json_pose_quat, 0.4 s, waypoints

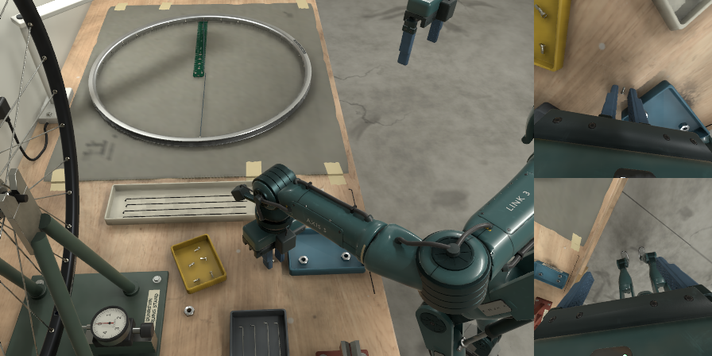R 411 64 263, 0 0 -100, 0 -100 0, 110. L 391 536 12, 0 0 -100, -21 -98 0, 18. Camera 52 930 796, 46 -51 -73, -74 -68 0
{"right": {"position": [0.411, 0.064, 0.263], "rotation": [0.000, -1.000, 0.000, 0.000], "gripper": 0.110}, "left": {"position": [0.391, 0.536, 0.012], "rotation": [0.001, -0.995, 0.105, 0.002], "gripper": 0.018}}

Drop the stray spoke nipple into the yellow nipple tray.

{"right": {"position": [0.412, 0.064, 0.263]}, "left": {"position": [0.391, 0.537, 0.012], "rotation": [0.001, -0.994, 0.109, 0.002], "gripper": 0.002}}
